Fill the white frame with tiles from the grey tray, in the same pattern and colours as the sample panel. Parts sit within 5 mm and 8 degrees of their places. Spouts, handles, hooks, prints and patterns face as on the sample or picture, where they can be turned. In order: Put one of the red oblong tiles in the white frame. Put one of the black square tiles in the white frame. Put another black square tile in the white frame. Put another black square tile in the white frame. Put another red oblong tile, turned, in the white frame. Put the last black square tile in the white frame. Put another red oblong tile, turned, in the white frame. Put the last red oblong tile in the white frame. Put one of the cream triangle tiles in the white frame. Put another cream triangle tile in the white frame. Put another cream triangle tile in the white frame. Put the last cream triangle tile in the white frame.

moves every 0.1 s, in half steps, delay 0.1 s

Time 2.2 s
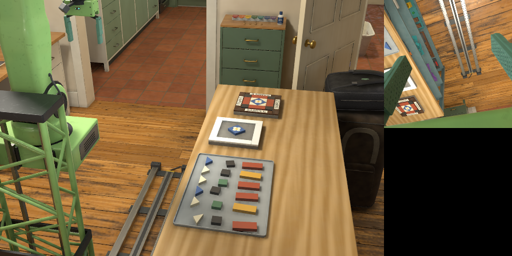C530 R402630645500600500403500526104e383477575

hold
B497500496
B490500486
B480500472
B470500458
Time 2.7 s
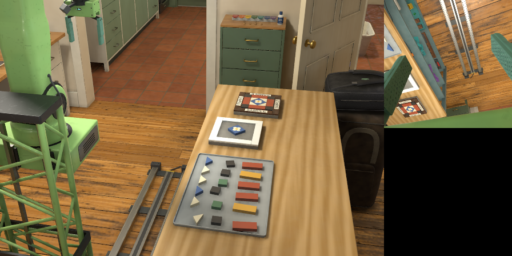C530 R405630641500600500405500530104e383477570

B462499447
B455496438
B450494431
B447491426
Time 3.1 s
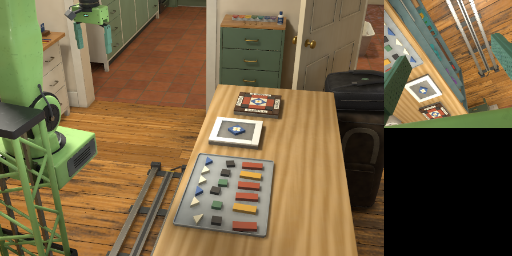C530 R418630615500600500412500547104e384477550

B446488425
B448486427
B453483432
B460483439
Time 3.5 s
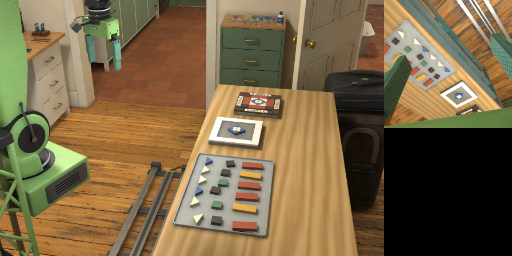C530 R431629580500600500424500565104e384477524

B467485448
B475487459
B484490473
B492495487
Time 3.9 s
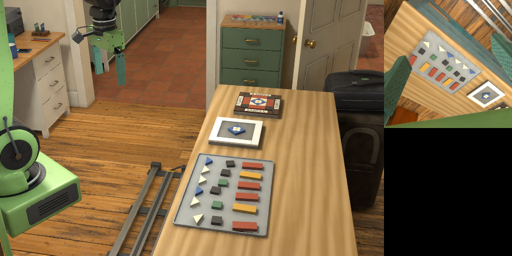C530 R438629558500600500433500574104e384477509

hold
hold
hold
hold
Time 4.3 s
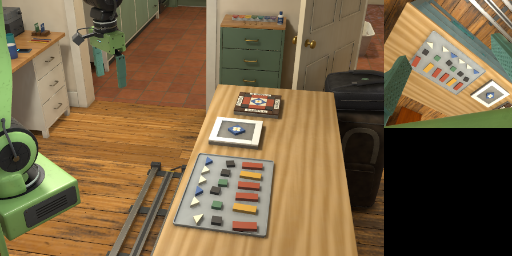C530 R438630558500600500433500574104e384477509

hold
R512510499500492500460
R530524498500482500460
R550542501500468500460
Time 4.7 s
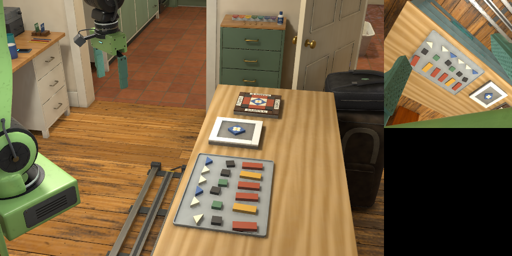C530 R441632558500600500428500570094e388477512

R564558498498458500460
R572570492494452502464
R571574488490448505500
R571572486484448507500
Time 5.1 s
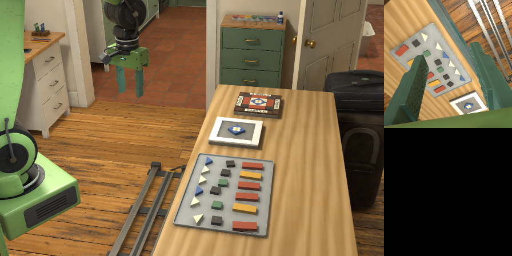C530 R456646556498600496409500541045e411482526

R571570486478452505500
R573570488476452503500
R573572488474450501500
R573570488474450499500
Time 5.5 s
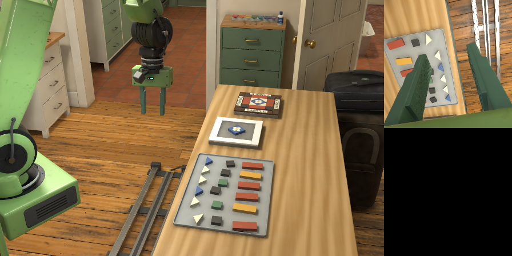C530 R471662553499598479400500505045e436493542

R573568488476452497500
R572564490478456495500
R570562492480458493500
R566560494481458491500
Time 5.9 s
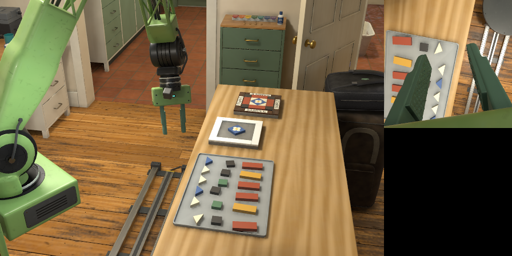C530 R487676551510593464404499472045e455506556

R560558495481460491500
R558556497483464491500
R558556499483464489500
R558556499485464487500
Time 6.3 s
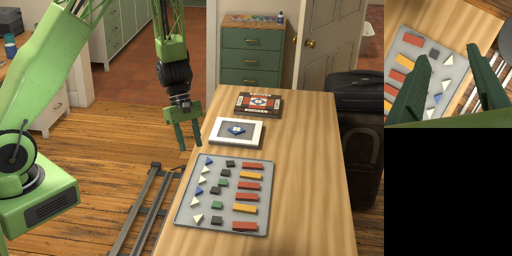C530 R499689550526587457416499446045e469519567

R556558501487464487500
R558562501487464487500
R562568500487460485500
R564572502487458483500
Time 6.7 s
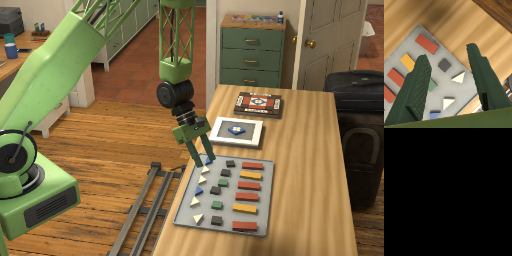C530 R512703549545579459434499425045e484537576

R562576502489460481500
R562578504491460480500
R560580503493460480500
R558582503495462480500
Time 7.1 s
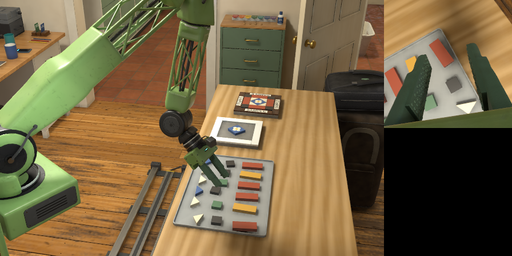C530 R525720549565569469458499409045e503562580

R554584503497464480500
R548586503497466482500
R544588503497468484500
R536584504499474486500
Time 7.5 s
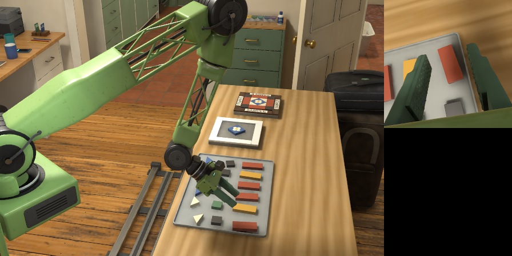C530 R536739549578560485482499402045e520592577

R524578503501482490500
R514560503502490494500
R506542504
R502522504502498498500
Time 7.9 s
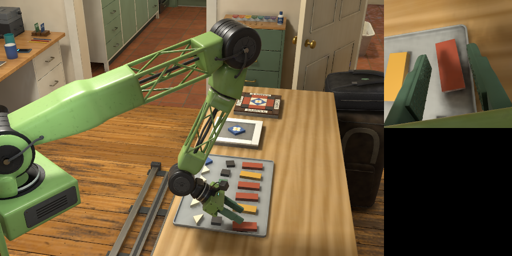C530 R539753550582556492490500400045e528610574

R500508502
hold
hold
R500500500
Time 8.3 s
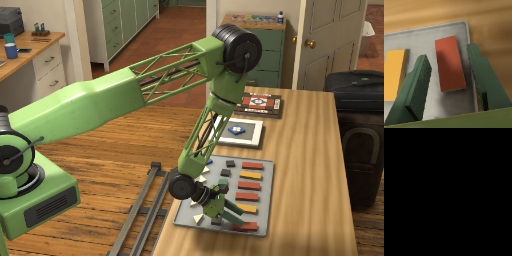C530 R539754550582556492491500400045e528612574

hold
R500502500
R498510502
R496518504500498500500
R496522504
R498524504
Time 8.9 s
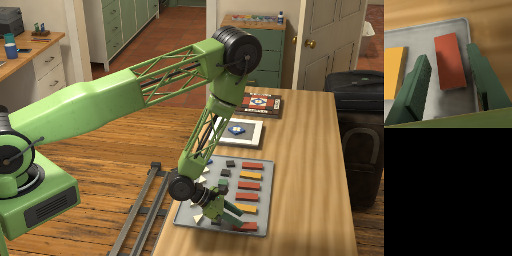C530 R539756550583556493491500400045e529616575

R500522502
R500514502
R500506500
hold
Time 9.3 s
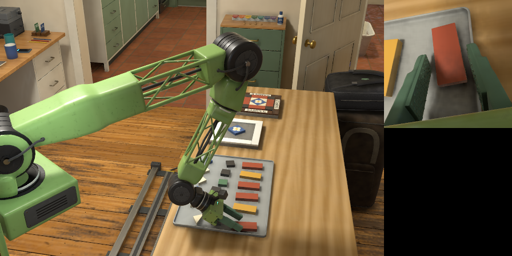C530 R539760551583556493492500400045e529619576

R500500500500500500484
hold
hold
hold
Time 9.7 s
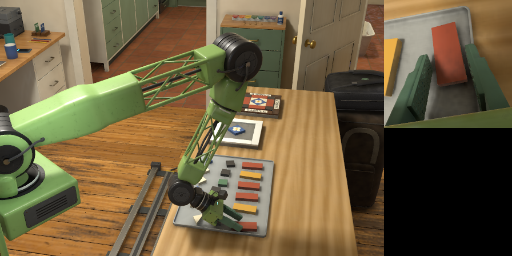C530 R539760551583556493492500400034e529619576

hold
hold
R500482500500500500495
R500462506
R500448538
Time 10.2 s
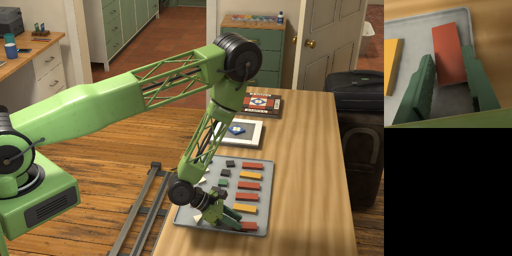C530 R539758551583556493492500400033e528615576

R500450576500502500500
R502458606498504500500
R503468620498504500500
R501476626500504500500
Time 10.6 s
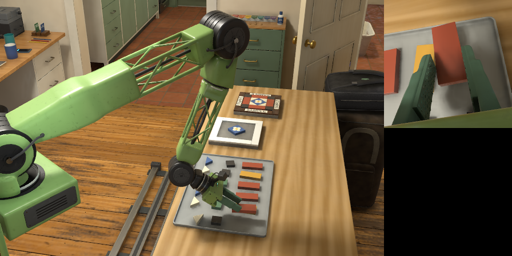C530 R539748568582556491490500401033e513600595

R501478628502504500500
R501484626500504500500
R503486626
R503490628500502500500
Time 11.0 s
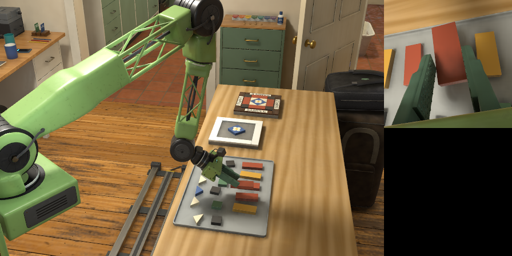C530 R540744596582556489487500401033e495593613

R503490628500504500500
R501492626
R501492626502502500500
R503494626502504500500
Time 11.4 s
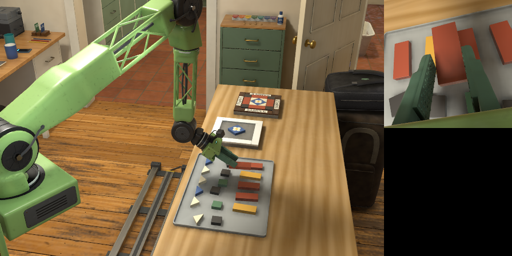C530 R540742624582556487484499401033e481591626

R503498628
R501502628500502500500
R503502628500502500500
R503504626500502500500
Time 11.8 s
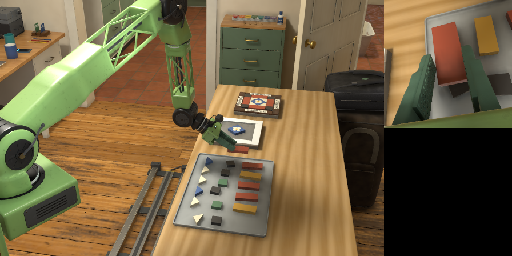C530 R541742651581556484481500402033e470596636

R503508626500502500500
R501512624502502498500
R501518618502502498500
R502522602500502500500
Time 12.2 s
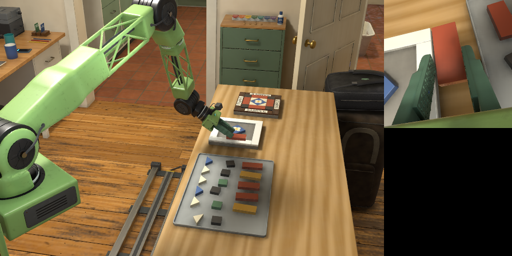C530 R541744679581556483479500402033e462607646

R503526580500502500500
R503528550
R501524526
R502516508
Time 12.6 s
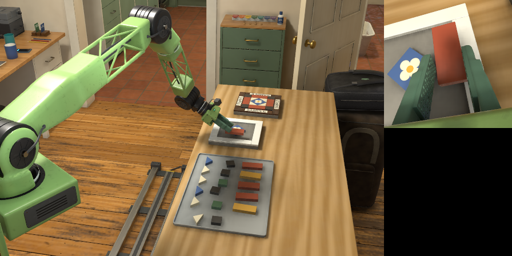C530 R541750694580556481478500403033e459618650

hold
R500500498
hold
hold
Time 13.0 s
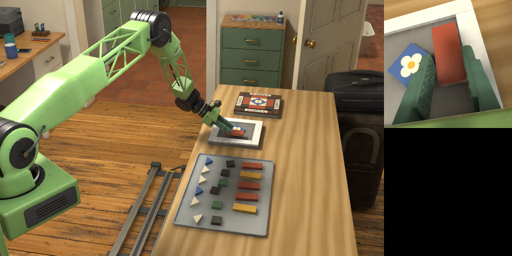C530 R542751694581556482478500402033e459619650

hold
R502502500
R502504500
R502506500
R500508500
R500510500
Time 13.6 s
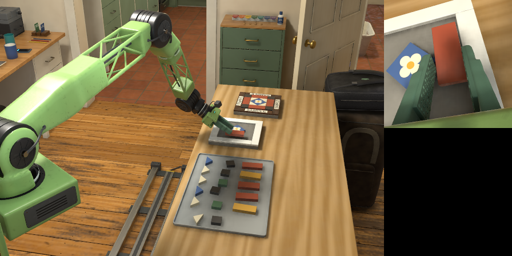C530 R542752694581556482478500402033e459620650

R500510500
R500508500
R500508500
R500508500
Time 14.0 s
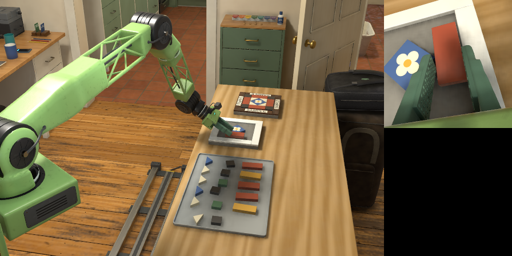C530 R542754694581556482478500402033e460622650

R500508500
R500508498
R500508498
hold
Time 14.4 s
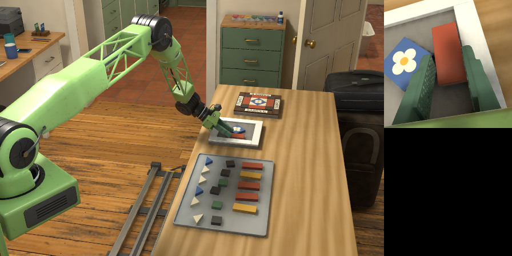C530 R542756694581556482478500402033e460624651

hold
R500502500500502500510
R500502500500502500505
R500502500500500500500
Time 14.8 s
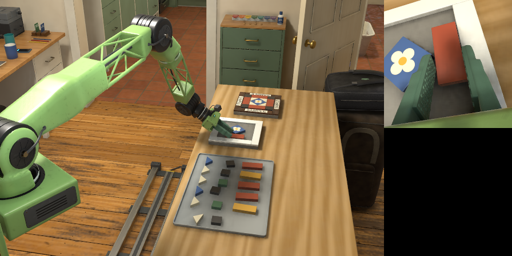C530 R542756694581556481477500403042e460624651

hold
hold
hold
R500482500
R500464494
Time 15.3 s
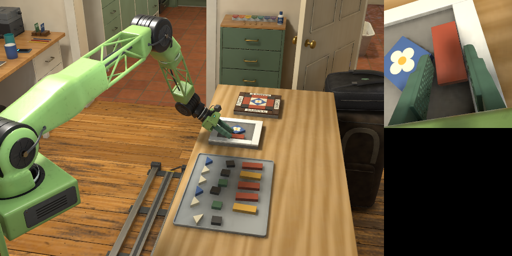C530 R542755694581556481477500403038e460623650

R492454464
R484458431500502502507
R478466403500504502500
R475476387500506500500
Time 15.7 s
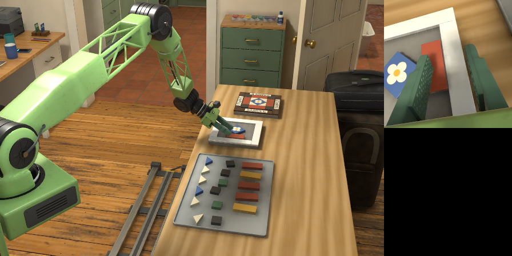C530 R539746681580557481476500403045e461608646

R473488381
R473492379498504502500
R473496377498506502500
R473500377500506502500
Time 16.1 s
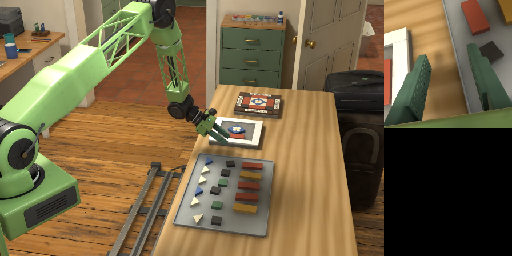C530 R533744655579557478474500404045e465597640

R473504377500506502500
R475506377
R473510379498506500500
R473514379498506500500
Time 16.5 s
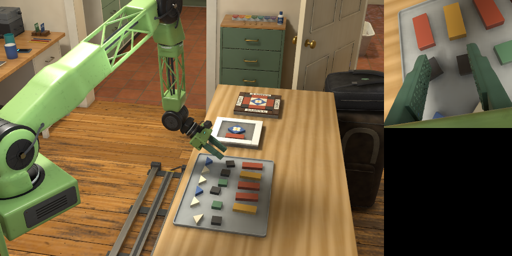C530 R527745629578558476471500404045e471594635

R475520383500506502500
R478524391
R481528409500504500500
R484530429498504500500
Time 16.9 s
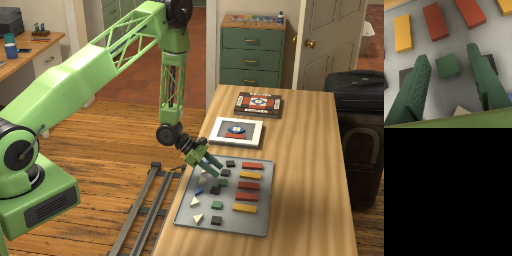C530 R522750606577558474468501405045e480598630

R489528457
R495526478
R498514492
hold
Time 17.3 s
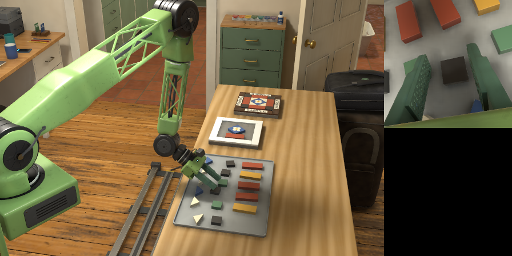C530 R521755600577558473467500406045e483604629

R500500498
hold
R500502500
R500506500
R500514500
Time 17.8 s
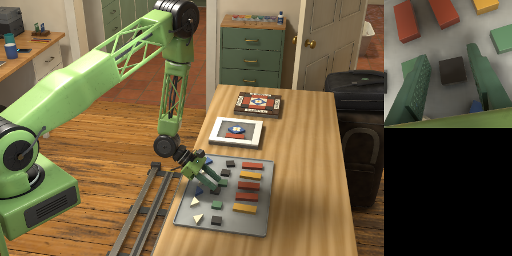C530 R521755599577558473467500406045e483604629

R502520498
R500520498
R500516500
R500512500
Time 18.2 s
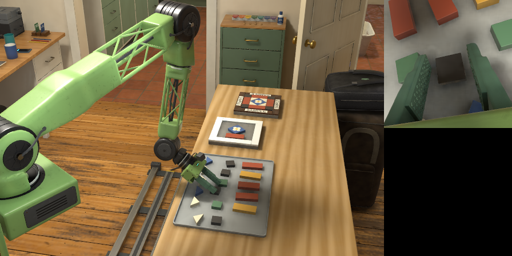C530 R521759599577558473467500406045e484609630

R500508500
hold
hold
R500500500500502500484
